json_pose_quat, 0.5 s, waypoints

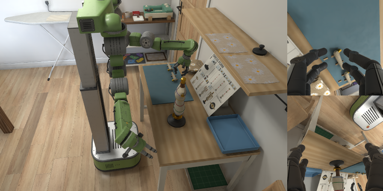R 178 -568 121, 36 37 -86, -64 76 6, 126, tips 18 -74 147, 18 74 147, -18 74 147, -18 -74 147. L 560 44 143, -15 16 -98, -89 40 21, 35, tips 18 25 147, 18 -25 147, -18 -25 147, -18 25 147. Base. Camera 84 -1189 1049, 12 74 -67, 99 -15 1
{"right": {"position": [0.178, -0.568, 0.121], "rotation": [0.240, -0.323, 0.908, 0.118], "gripper": 0.126, "thumb": [0.018, -0.074, 0.147], "index": [0.018, 0.074, 0.147], "middle": [-0.018, 0.074, 0.147], "ring": [-0.018, -0.074, 0.147]}, "left": {"position": [0.560, 0.044, 0.143], "rotation": [0.022, 0.537, -0.836, -0.109], "gripper": 0.035, "thumb": [0.018, 0.025, 0.147], "index": [0.018, -0.025, 0.147], "middle": [-0.018, -0.025, 0.147], "ring": [-0.018, 0.025, 0.147]}, "base": [0.000, 0.000, 0.000]}

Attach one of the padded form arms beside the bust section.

{"left": {"position": [0.576, 0.167, 0.086], "rotation": [0.126, 0.686, -0.710, -0.095], "thumb": [0.019, 0.026, 0.147], "ring": [-0.018, 0.026, 0.147]}}
